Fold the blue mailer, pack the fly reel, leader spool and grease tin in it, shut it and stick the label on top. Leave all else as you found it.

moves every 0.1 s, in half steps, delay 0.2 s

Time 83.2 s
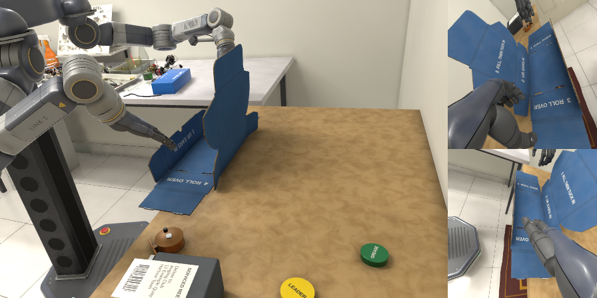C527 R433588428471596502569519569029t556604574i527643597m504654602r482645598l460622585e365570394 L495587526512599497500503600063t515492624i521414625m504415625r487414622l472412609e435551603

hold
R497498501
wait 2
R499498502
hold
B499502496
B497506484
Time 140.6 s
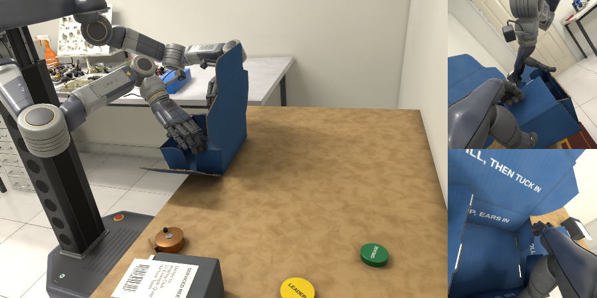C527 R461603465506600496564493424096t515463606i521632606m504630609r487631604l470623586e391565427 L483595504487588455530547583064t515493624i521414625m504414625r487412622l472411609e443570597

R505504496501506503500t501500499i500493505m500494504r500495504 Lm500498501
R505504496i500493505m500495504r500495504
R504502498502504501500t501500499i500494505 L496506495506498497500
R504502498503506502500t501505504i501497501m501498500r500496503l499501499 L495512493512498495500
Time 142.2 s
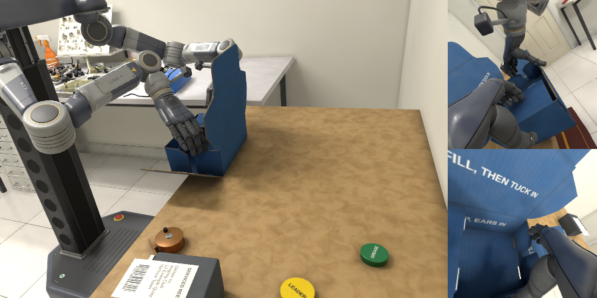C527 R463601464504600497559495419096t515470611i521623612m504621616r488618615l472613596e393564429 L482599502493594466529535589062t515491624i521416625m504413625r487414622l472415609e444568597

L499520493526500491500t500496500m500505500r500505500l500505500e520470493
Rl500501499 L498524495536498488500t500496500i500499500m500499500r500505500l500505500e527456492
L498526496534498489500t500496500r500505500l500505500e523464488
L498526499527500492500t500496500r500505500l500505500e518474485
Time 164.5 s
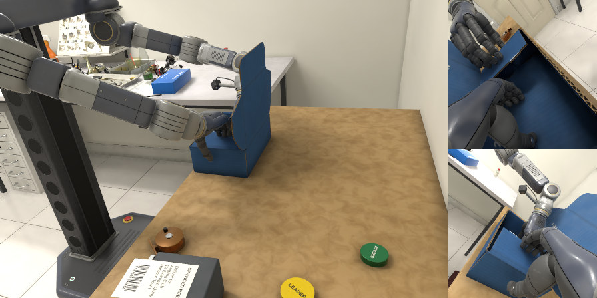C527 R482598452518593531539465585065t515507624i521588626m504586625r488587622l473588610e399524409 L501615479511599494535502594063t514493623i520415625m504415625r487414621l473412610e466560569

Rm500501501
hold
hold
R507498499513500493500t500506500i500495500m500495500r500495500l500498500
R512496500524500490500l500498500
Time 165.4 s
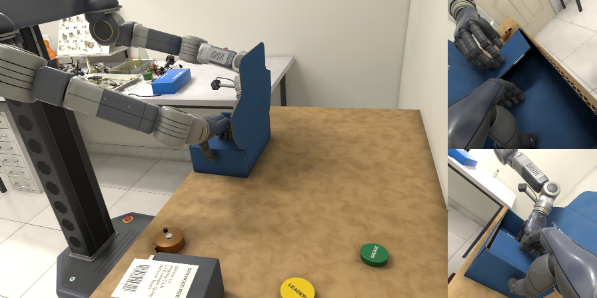C527 R483600452520592535538460583056t515512624i521582625m504584626r488582622l474583611e399529409 L502615479511599494535502594063t514493623i520415625m504415625r487414621l473412610e465560569

R504528505465500517500e526474526
R502528501472502514500t500507499i500496500m500497499r500498500l499496498e522484522
R501526498478502511500t500506500i500496500m500496500l500497499e518492517
R499524497482500508500i500496500m500496500l500497500e515500513
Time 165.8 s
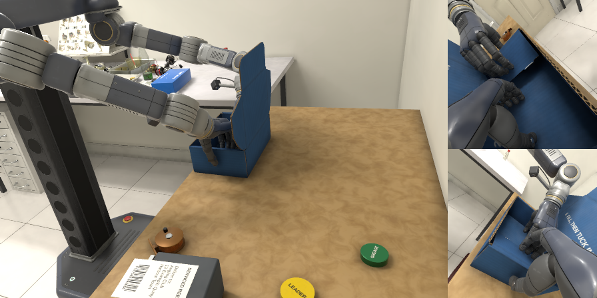C527 R484605452511598515541482589049t515516624i521580625m504582626r488577622l473579610e404524413 L502615479511599494535502594063t514493623i520415625m504415625r487414621l473412610e466560569

R499522497486500508500t500504500i500496500m500497500r500498500l500497500e510504510
R498520496490502506500t500505500i500495500m500496500r500499500l500496500e509504508
R498514495t500504499e500506500
R498510495497500501500t500504499i500496500m500496500r500499500l500497500e499510497
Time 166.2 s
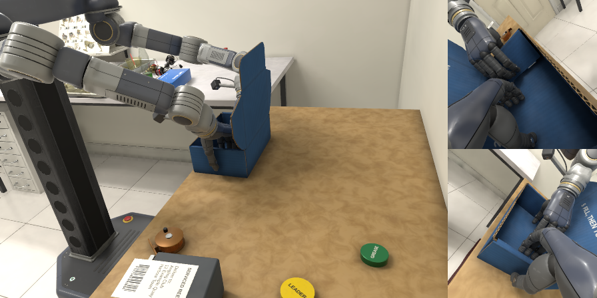C527 R483610451504600501543497590040t515522624i521576625m504578625r488576622l472576609e407523416 L502615479511599494535502594063t514493623i520415625m504415625r487414621l473412610e465560569

R498506495494500503500t500504499i500496499l500497500e502504501
R498504495490500506500t500504499i500495499m500497499l500497500e504500505
R498504496490500506500t500505499m500497499r500499500
R498502495491500504500t500505500i500495500m500497500r500498500l500498500
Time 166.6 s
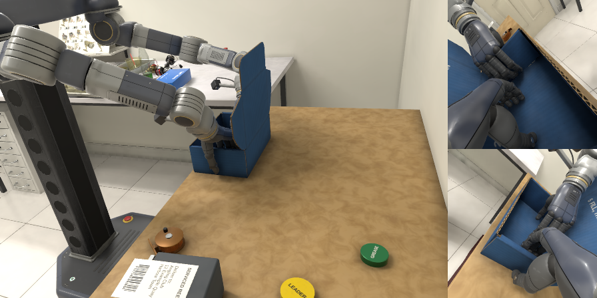C527 R483612450502600497543502590031t515527623i521572625m504574625r488575622l472572609e407524416 L502615479511599494535502594063t514493623i520415625m504415625r487414621l473412610e465560569

Rt500505500i500494500m500497500e501496503
R498504495496500502500t500505499i500492499m500495499r500498500
R498504495t501508498i500490498m500493499l500498500
Rt501509498r500498499
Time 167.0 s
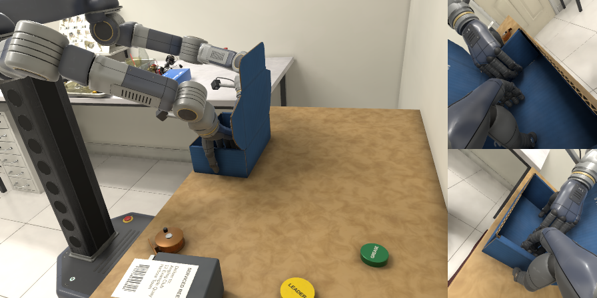C527 R482612450500600491543508590026t516531623i521571625m504573625r488573622l472569609e408522418 L502615479511599494535502594063t514493623i520415625m504415625r487414621l473412610e466560569

R500502500500500500500t501510497i499489498r500498499 L500500500500500500500
Rt501511497
Rt501513496m500494498 Lm500499501
Rt501515495
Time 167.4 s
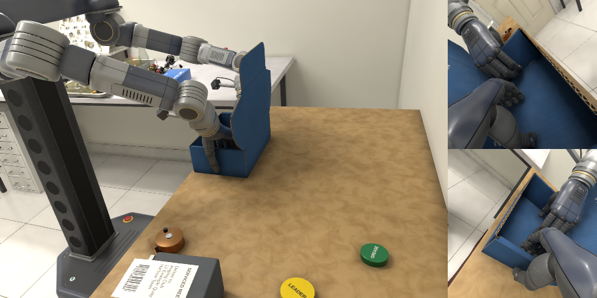C527 R483612450499600491543509590025t516531624i521570625m504571625r488572621l472567609e409522418 L502614479512599495535501594062t514492624i520414625m504415625r487414621l473412610e466560569

Rt501517494i500488497m500493498r500499500l500498500 L497502501
R497502498t502518494 L499506502
R496502495t502519493i500487497 L499516506499500502500
R495502493 L498524508
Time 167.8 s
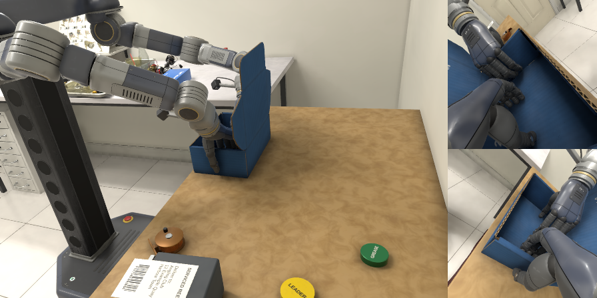C527 R483612450499600491543509590024t515530623i521569625m504570625r488571621l472567609e408522418 L502614479511599494535502594062t514491624i521415625m504414626r487414621l473412610e466560569

R497500494497500501500t502520493i499486497m500492498r500498500l501498500 L498526508499500502500
R498498495t502520493i499485496m500491498 Lt502501501
R499496497
R499494497t503521492i500484496m501491498r500498500l500498500
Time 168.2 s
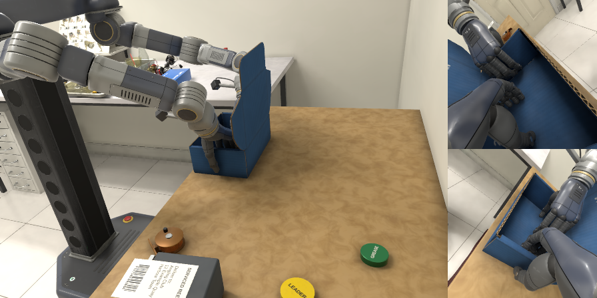C527 R482612449499600491543509590020t515534622i521568625m504569625r488570621l472566609e408522417 L502615479511599494535502594061t513490623i520414625m504414626r487414621l473412610e465561569

R500494500t503521491i500485495m501491497r500498500l500497500
Ri500485495r500498500
R503498506t502520492i499487496m500493498r500498500
R504500509r500498500l500498500
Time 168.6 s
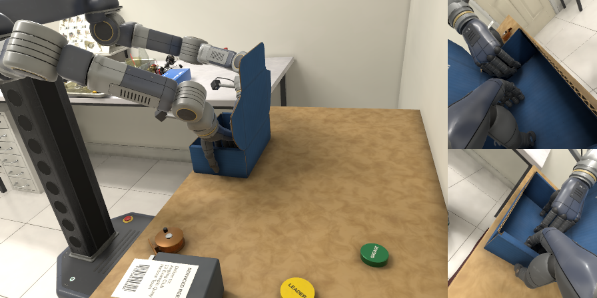C527 R482612448499599490543510590008t516539622i521562624m504563624r488568621l472563609e408522417 L501615479511599494535502594061t513491624i520415625m504414626r487414621l473412610e465561569

Rt502520491r500498500
Rt502521491i500488496m500495499r500498500
Rt502522490r500498500l500498500
Rr500498500
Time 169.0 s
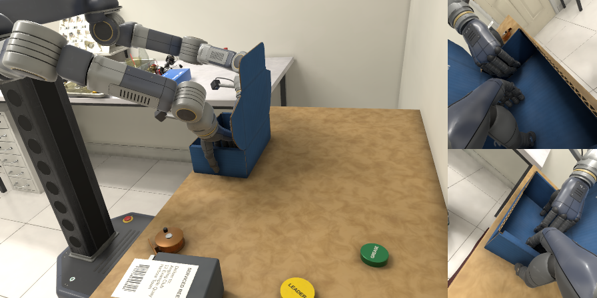C527 R482612448499599490543510590005t516540622i520559624m504560624r488565621l472561609e408522417 L501615479512599494535502594061t513491624i520415625m504414626r487414621l473412610e465561569

Rr500498500 L501520507
Rr500498500l501498499 L501508507
Rr500498500 L499494506
L500474504
Rr500498499l500499500 L495450502496492502500e506482515
L477432501495470504500t500501500e507474541
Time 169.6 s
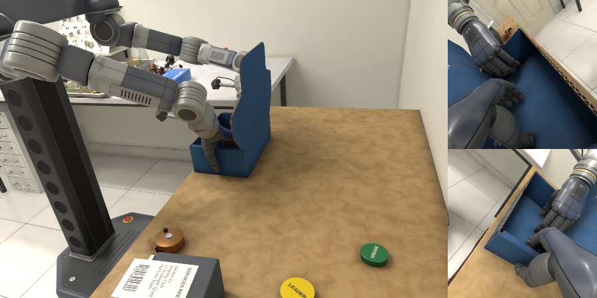C527 R482612448499600490543509590004t515540622i521558624m504560624r488562621l473560609e408522417 L502614480511599495535501594062t514491624i520414625m504414626r487414621l473412610e465561569

L460426498495448504500
L453430494494438506500
L450436490495436509500e501474531
L449450489495436509500
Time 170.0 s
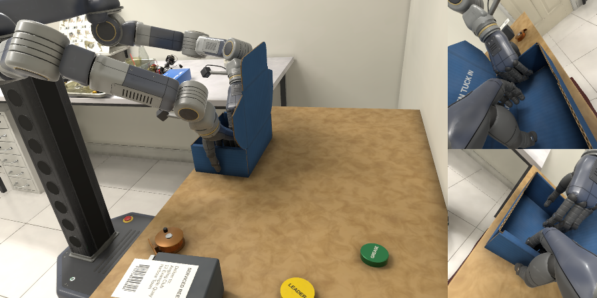C527 R483612449499599490543509590004t516540622i521559625m504560624r488561621l472560609e408522417 L498602479510599494514504599062t515492624i520415625m504414626r487414621l473412610e467556578

L448464487495436509500
R498500499 L440478484495434509500
L432484482496432507500
L427488479495430509500
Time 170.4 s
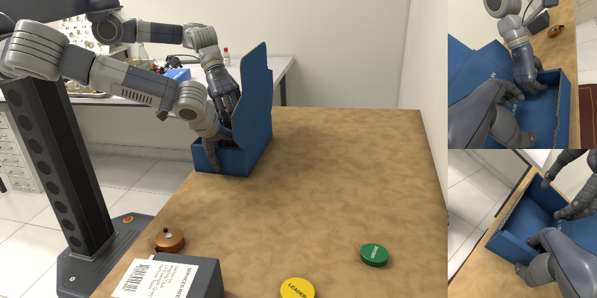C527 R482612449499600490543509590004t516540622i521559625m504560624r488561621l472560609e408522417 L487591477507600494467508594063t515492624i520415625m504414626r487414621l473412610e467550582

L421490474495426509500e507506407
L422492467493424508500e501498381
L433494460494424506500
L451504452496436507500
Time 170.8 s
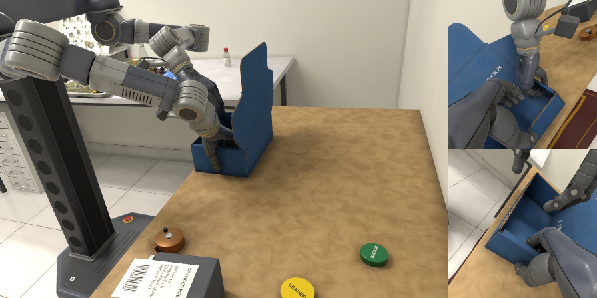C527 R482612449499599490543509590004t516540622i521559625m504560624r488561621l472560609e408522417 L471588473504600494424507565063t515492624i520415625m504414626r487414621l473412610e469550569

L478524442499464506500
L497532445501486503500
L502520471
hold
